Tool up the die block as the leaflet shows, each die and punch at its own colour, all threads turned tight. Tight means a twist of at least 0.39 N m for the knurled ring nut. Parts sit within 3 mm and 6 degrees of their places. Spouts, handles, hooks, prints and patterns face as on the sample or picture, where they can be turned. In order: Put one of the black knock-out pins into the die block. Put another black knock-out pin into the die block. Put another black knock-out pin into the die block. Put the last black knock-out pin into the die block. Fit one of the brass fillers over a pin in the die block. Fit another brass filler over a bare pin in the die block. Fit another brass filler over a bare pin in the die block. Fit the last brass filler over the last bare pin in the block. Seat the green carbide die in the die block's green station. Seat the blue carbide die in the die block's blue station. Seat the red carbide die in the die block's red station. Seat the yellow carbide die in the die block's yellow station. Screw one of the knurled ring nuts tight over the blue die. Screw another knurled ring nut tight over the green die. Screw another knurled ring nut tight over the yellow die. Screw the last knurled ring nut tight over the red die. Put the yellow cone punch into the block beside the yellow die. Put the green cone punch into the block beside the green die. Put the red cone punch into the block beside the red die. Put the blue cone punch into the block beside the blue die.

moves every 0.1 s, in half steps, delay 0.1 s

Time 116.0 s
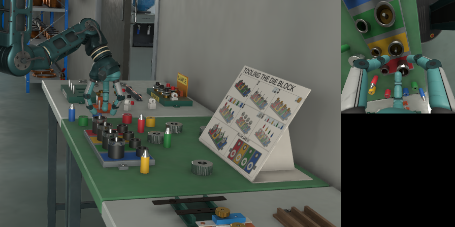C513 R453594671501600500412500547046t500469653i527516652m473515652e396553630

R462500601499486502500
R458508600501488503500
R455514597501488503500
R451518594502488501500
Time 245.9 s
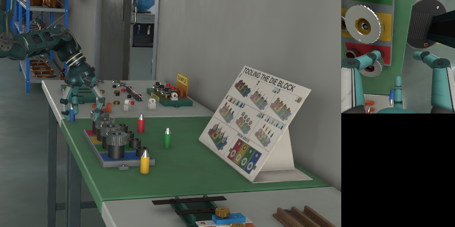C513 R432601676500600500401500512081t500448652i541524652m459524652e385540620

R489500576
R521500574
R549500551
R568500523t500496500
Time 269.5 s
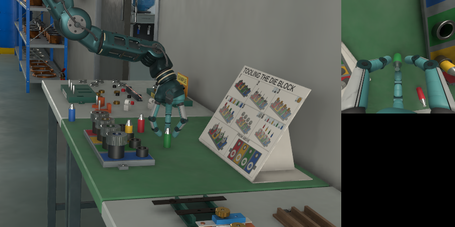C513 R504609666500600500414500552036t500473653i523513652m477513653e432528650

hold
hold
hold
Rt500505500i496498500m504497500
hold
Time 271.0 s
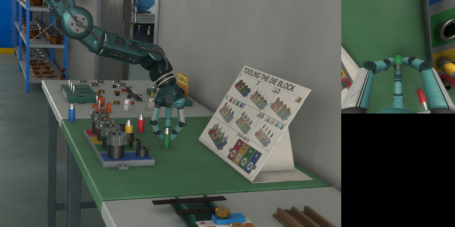C513 R504611666500600500415500552018t500483652i515509652m485509652e433528651

Rt500509496m512493494
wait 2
R501478498
R495456494500496500500
R480438483500484500500
R460430468499474502500t500511495i488493493m513492493
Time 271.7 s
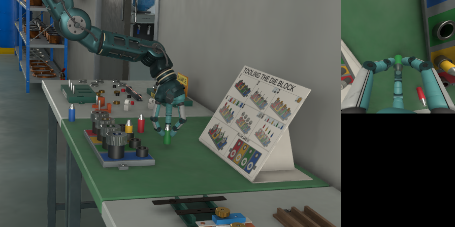C513 R504606666500600500414500551018t500483652i515509652m485509652e430530649

R445424455500466500500t500512494i486492492m515491491
R438426451500462500500t500513494i485491491m517490491
R440444452500464500500
R444470457500468500500m516490491
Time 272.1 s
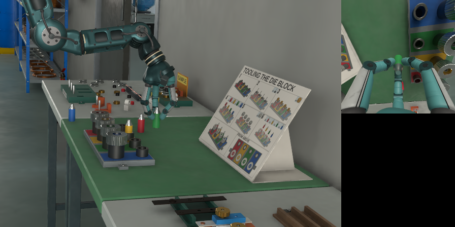C513 R493592658500600500405500530017t500483652i515509652m485508652e414537640

R447512460500468500500
R453544464500468500500
R468552475500478500500
R485540489500490500500
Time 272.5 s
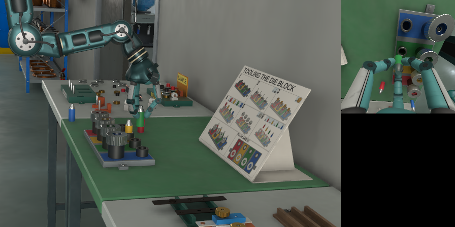C513 R482592649500600500400500507017t500483652i515509652m485508652e400541634

R497522497
R502508501
hold
hold
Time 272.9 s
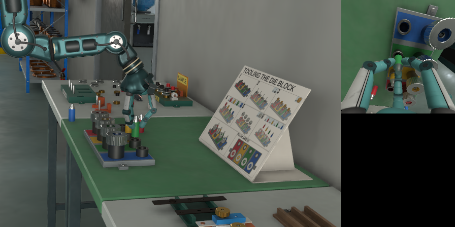C513 R480598648500600500400500503017t500483652i515509652m485508652e398541633

hold
R500502500
R499508502
R499510502
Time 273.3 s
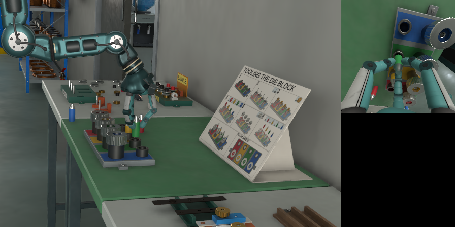C513 R480598648500600500400500503017t500483652i515509652m485508652e398541633

R499510502
R500510500500498500500
R500512500
R500512500
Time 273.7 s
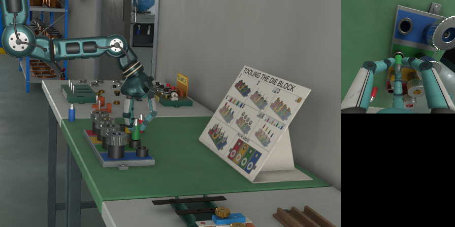C513 R480601648500600500400500502017t500483652i515509652m485508652e398541634

R500510500
R500508500
R500510500
R500512500
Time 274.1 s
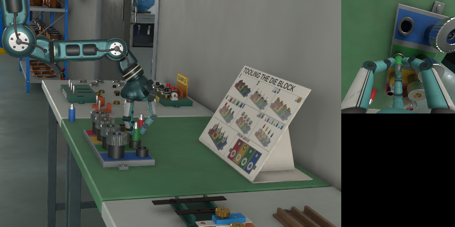C513 R480603648500600500400500502017t500483652i515509652m485508652e398541634

R500510500
R500510500
R500508500
hold
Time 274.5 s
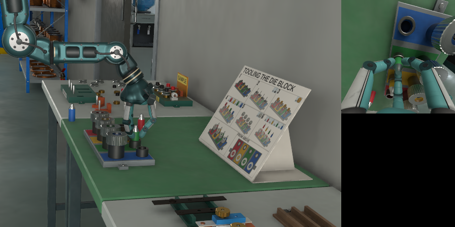C513 R480606648500600500400500502017t500483652i515509652m485508652e398541634

hold
Rt500510496i488493494m512492493
Rt500503499i496498498m504497498
Rt500499500i501500500m499500500
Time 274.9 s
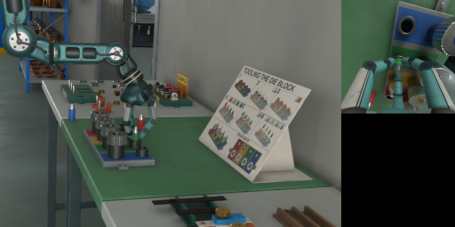C513 R480606648500600500400500502017t500483652i515509652m485508652e398541634

hold
Rt500498500i501501500m499501500
Rt500498500i502501500m498501500
Rt500494500i505503500m495503500
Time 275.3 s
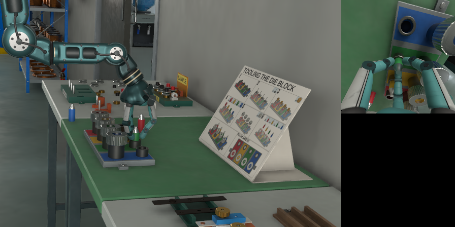C513 R480606648500600500400500502022t500481653i517510652m484509653e398541634

Rt500493500i506503500m494504500
Ri504502500
hold
hold
